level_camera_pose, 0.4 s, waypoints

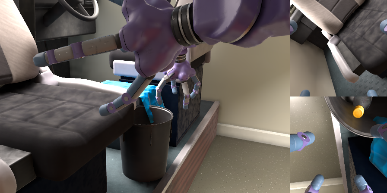R 159 389 1244, 9 97 23, -25 -20 95, 115, tips 0 -73 179, 90 0 179, 0 62 179, -59 0 179. L -95 83 535, -82 29 49, 52 2 85, 195, tips 0 110 179, 110 0 179, 0 -110 179, -110 0 179. Camera 713, 0 30 95, 100 -1 0
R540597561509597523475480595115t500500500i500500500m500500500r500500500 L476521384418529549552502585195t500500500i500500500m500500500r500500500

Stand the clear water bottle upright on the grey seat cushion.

R538598561505597522480480596080t500518500m500481500r518500500
